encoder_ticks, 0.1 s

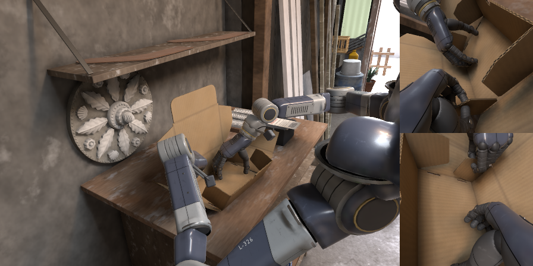R joints 36 77 -89 95 75 -55 5, 495 -28 16, 0 1 -100, 57 82 1, 75, tips 14 0 124, 22 91 125, 4 88 124, -12 91 122, -28 93 108. L joints 49 60 -67 95 77 -70 -59, 535 134 55, 43 -1 -90, -8 99 -6, 0, tips 16 -38 105, 19 -52 107, 6 -45 63, -10 -43 56, -22 -42 51. Torso joints 503. Base. Camera -6 631 559, 63 -65 -42, -73 -68 -6
2457,2925,1035,3131,2896,1425,2101,75,14,0,124,22,91,125,4,88,124,-12,91,122,-28,93,108,2608,2726,1291,3132,2928,1254,1372,0,16,-38,105,19,-52,107,6,-45,63,-10,-43,56,-22,-42,51,503,0,0,2048

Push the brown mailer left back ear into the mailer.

2468,2914,1023,3137,2883,1430,2104,72,15,4,125,21,92,125,4,90,125,-12,91,122,-28,93,108,2614,2718,1279,3135,2923,1258,1372,0,20,-54,95,23,-36,96,6,-45,63,-11,-43,56,-21,-41,52,503,0,0,2048
